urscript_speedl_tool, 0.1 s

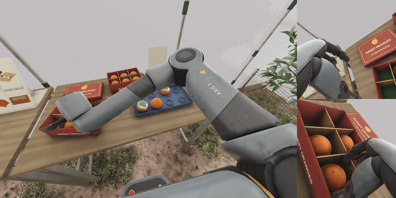R -300 425 261, 0 100 0, -63 0 78, 43, tips 18 5 124, 27 86 125, 6 45 65, -13 42 59. L -484 166 239, 0 100 1, 37 1 -93, 50, tips 17 -1 124, 28 -91 126, 6 -44 75, -13 -40 67. Base. Head -12 47. Camera 505, 0 73 69, 100 0 0

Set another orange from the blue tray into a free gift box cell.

speedl(in_tool([0.000, 0.000, 0.000, 0.00, 0.00, 0.00]), a=5) # right
rq_move(139) # right
set_thumb([0.000, 0.000, 0.000]) # right
set_index([0.000, 0.000, 0.000]) # right
set_middle([0.000, -0.005, 0.009]) # right
set_ring([0.001, -0.009, 0.020]) # right
speedl(in_tool([0.000, 0.000, 0.000, 0.00, 0.00, 0.00]), a=5) # left
rq_move(132) # left
set_thumb([0.000, -0.053, 0.002]) # left
set_index([-0.001, 0.045, 0.002]) # left
set_middle([0.000, 0.010, -0.012]) # left
set_ring([0.000, 0.000, 0.000]) # left
set_base([0.000, 0.000, 0.00])
set_head([0.00, 0.00])
